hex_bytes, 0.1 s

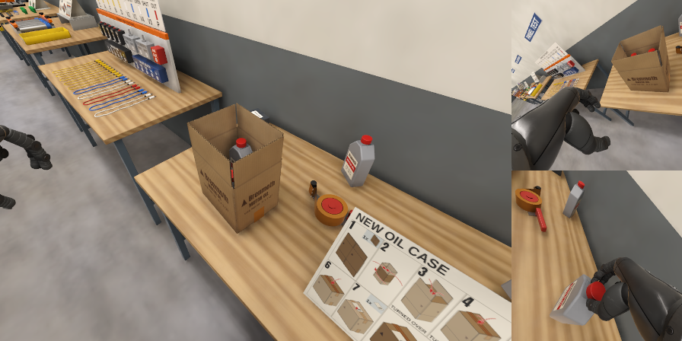R 699 479 205, 0 100 0, -3 0 100, 28, tips 15 25 124, 23 68 125, 5 69 125, -10 43 56, -22 41 51. L -360 261 254, 1 99 14, -9 14 -99, 58, tips 15 -11 124, 24 -83 126, 6 -84 126, -10 -40 66, -21 -39 59. Base. Head 0 43. Camera 1484, 0 69 73, 100 0 0

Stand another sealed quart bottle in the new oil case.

88B86F7408018017E1DCE800800800800800800800800800800800800800800800800800800800800800654800800800800800800800800800800800800800800800800800800800800
